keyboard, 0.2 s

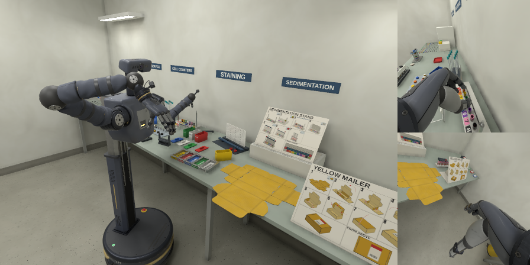R -154 325 882, 0 100 0, 94 0 -34, 96, tips 15 -12 123, 21 106 124, 4 106 125, -13 107 122, -28 104 102. L -70 538 2134, 28 79 54, 74 18 -64, 15, tips 15 -26 125, 15 -68 126, 6 -44 74, -10 -40 66, -22 -39 59. Base. Camera 777, 1 36 93, 100 -2 0

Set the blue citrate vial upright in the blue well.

L> d3 f39 w20 i1 q7 l4
